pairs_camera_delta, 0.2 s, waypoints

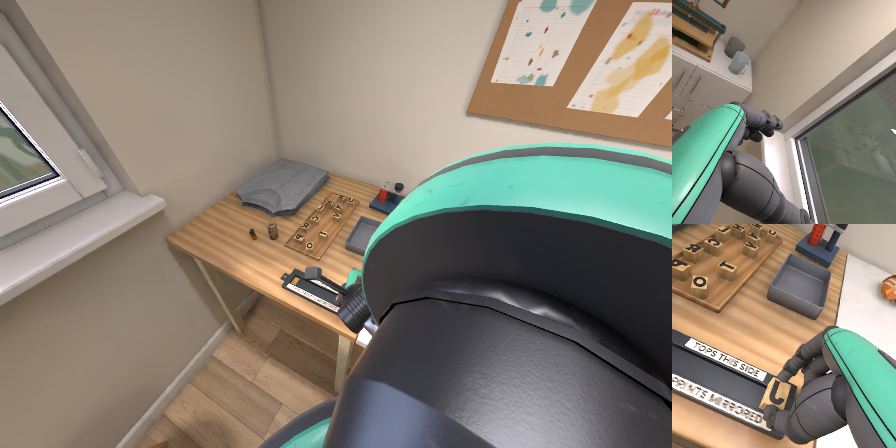R 18 183 615, -30 59 75, 44 -61 66, 15, tips 16 25 124, 16 65 125, 7 45 63, -10 43 56, -22 42 51. L -532 135 -195, -90 -11 42, 36 -72 59, 96, tips 15 12 123, 21 -106 124, 4 -106 125, -13 -107 122, -28 -104 102. Base. Head -52 42. Camera 607, 3 -73 -68

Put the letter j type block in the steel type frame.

R: position x=+1 y=+1 z=+3 rotation rx=-0.5 ry=+0.7 rz=-0.4 grip=-15 thumb thumb_x=+1 thumb_y=+13 thumb_z=-3 index index_x=+1 index_y=-11 index_z=-3 middle middle_x=+0 middle_y=+0 middle_z=+0 ring ring_x=+1 ring_y=-1 ring_z=+0 little little_x=+0 little_y=+0 little_z=+0 | L: position x=+0 y=+0 z=+0 | base forward=+0 left=+0 turn_left=+0.0
